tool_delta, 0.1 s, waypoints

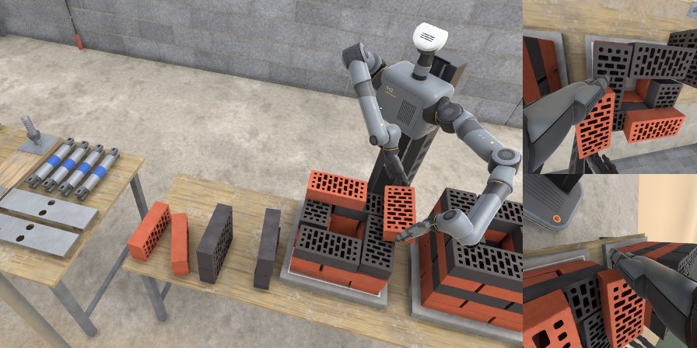R 583 1140 1062, -37 71 -60, 87 50 5, 28, tips 58 103 74, 33 143 96, 6 152 102, -22 145 96. L 565 1062 829, -45 23 86, -6 -97 23, 28, tips 58 -103 74, 33 -143 96, 6 -153 102, -22 -149 91. Base. Camera 1455, 3 72 69, 100 -5 0

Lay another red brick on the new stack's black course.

R488490508507503512499t500500500i500500500m500500501r503475520 L493503513492504489499t500500500i500501501m500501500r503528525 B500500500
